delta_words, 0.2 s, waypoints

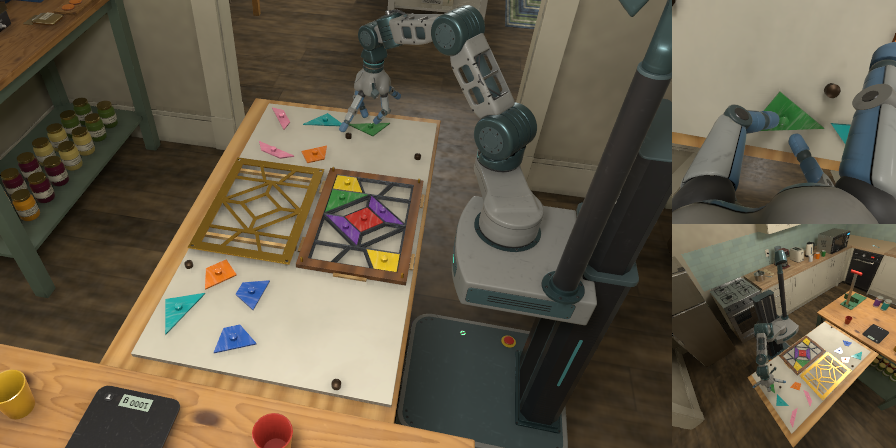R 105 985 1488, 0 100 0, -72 0 70, 25, tips 0 -22 158, 124 0 139, 0 22 157, -124 0 138. Base. Camera 1894, 0 70 72, 100 0 0

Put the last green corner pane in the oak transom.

R down 16 tipaway 0 close 1t500500500i500500500m500499500r500500500 B500500500
